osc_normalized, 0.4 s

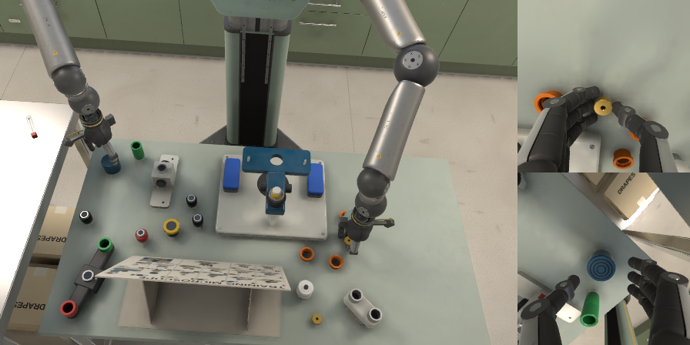R 401 -436 79, 0 0 -100, -71 -71 0, 71, tips 0 -46 144, 23 44 146, 0 44 146, -23 44 146. L 615 307 19, 0 -1 -100, 100 0 0, 23, tips 0 20 144, 23 -15 146, 0 -20 147, -23 -16 146. Base. Camera 1149 10 1182, -54 2 -84, -4 100 5

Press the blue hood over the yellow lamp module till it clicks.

[0.007, 0.015, -0.001, 0.000, 0.000, 0.000, -0.14, 0.000, 0.000, 0.000, 0.000, 0.000, 0.000, 0.000, 0.000, 0.000, 0.000, 0.000, 0.000, 0.000, 0.000, 0.000, 0.000, 0.000, 0.000, 0.87, 0.000, 0.000, 0.000, 0.000, 0.000, 0.000, 0.000, 0.000, 0.000, 0.000, 0.000, 0.000, 0.000, 0.000, 0.000]
